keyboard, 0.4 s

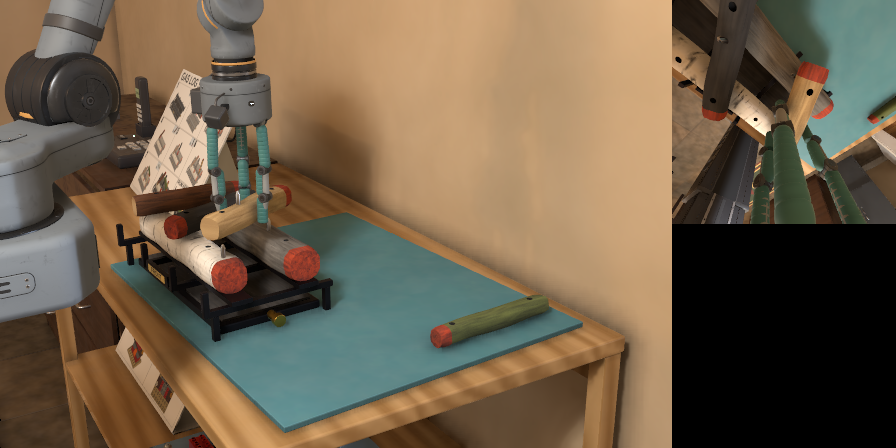R -147 394 1220, 1 100 -1, 86 0 52, 51. Base. Camera 562, -1 32 95, 100 2 0

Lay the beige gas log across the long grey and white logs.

> a5 f6 w10 q2 x9
